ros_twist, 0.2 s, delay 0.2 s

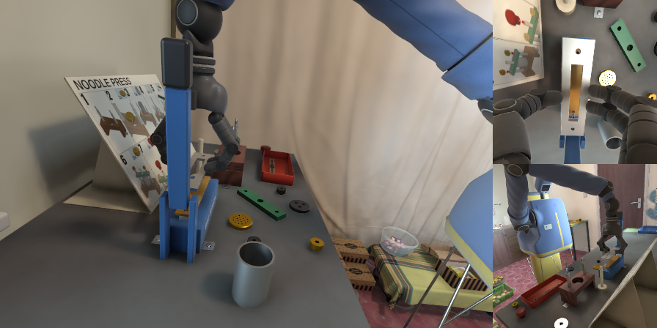R 724 42 122, -2 -1 -100, -97 -23 2, 38, tips 0 -31 159, 15 29 160, -15 29 160. Base. Camera 525 463 316, 21 -91 -36, -96 -26 12

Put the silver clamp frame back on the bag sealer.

twist: {linear: {x: 0.000, y: 0.000, z: 0.000}, angular: {x: 0.00, y: 0.00, z: 0.00}}
gripper: {position: 0.023}
thumb: {thumb_x: 0.000, thumb_y: 0.000, thumb_z: 0.000}
index: {index_x: 0.000, index_y: 0.000, index_z: 0.000}
middle: {middle_x: 0.000, middle_y: 0.000, middle_z: 0.000}
cmd_vel: {linear: {x: 0.000, y: 0.000}, angular: {z: 0.00}}
